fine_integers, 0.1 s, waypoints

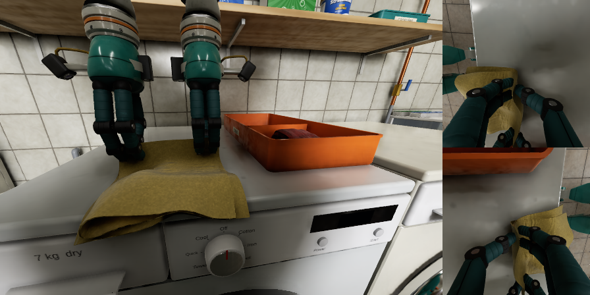R 437 -32 46, -8 0 -100, -100 1 8, 1, tips 0 -8 143, 12 10 146, -12 10 146. L 433 83 45, -9 -1 -100, 100 0 -9, 0, tips 0 5 145, 12 -11 147, -12 -10 147. Base. Head -10 18. Camera 190 -16 120, 94 -16 -31, -17 -99 0
43703,-3173,4638,21693,-21853,-891,95,0,-808,14328,1152,1010,14602,-1151,984,14636,43254,8287,4508,-21838,-21826,1127,0,0,520,14510,1151,-1129,14695,-1152,-1047,14709,0,0,0,-1730,3132

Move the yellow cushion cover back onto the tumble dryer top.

44709,-3247,3238,21814,-22035,-528,43,0,1475,13046,1151,-948,13641,-1151,-1108,13535,44277,8312,3208,-21948,-22019,793,0,0,-2169,12801,1152,1129,13536,-1152,1240,13545,20,21,-1,-1673,3019
